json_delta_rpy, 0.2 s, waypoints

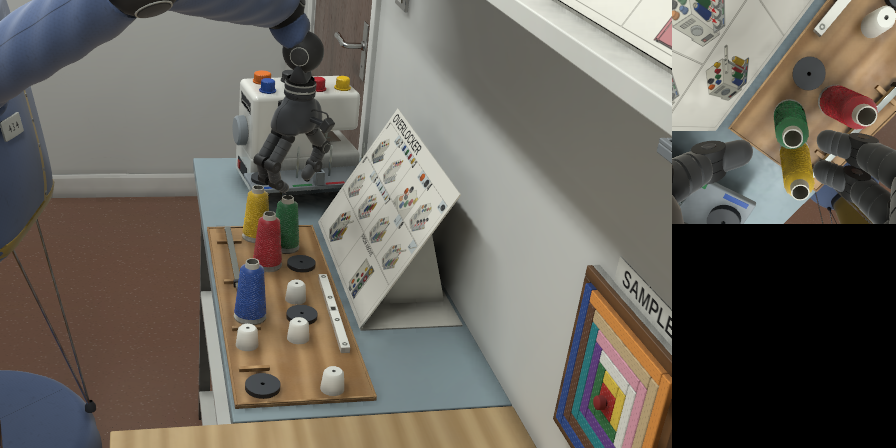R 707 -59 152, -2 1 -100, -66 -75 0, 56, tips 0 -40 165, 15 39 167, -15 39 167. Base. Camera 786 -1751 905, 1 90 -45, 100 3 8

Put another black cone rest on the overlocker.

{"arm": {"position": {"x": 14.0, "y": -35.8, "z": -3.3}, "rotation": {"roll": -0.6, "pitch": -0.7, "yaw": 9.1}, "thumb": {"thumb_x": 0.0, "thumb_y": 0.8, "thumb_z": -0.4}, "index": {"index_x": 0.0, "index_y": -0.2, "index_z": 0.2}, "middle": {"middle_x": 0.0, "middle_y": -0.1, "middle_z": 0.1}}, "base": {"forward": 0.0, "left": 0.1, "turn_left": 0.0}}
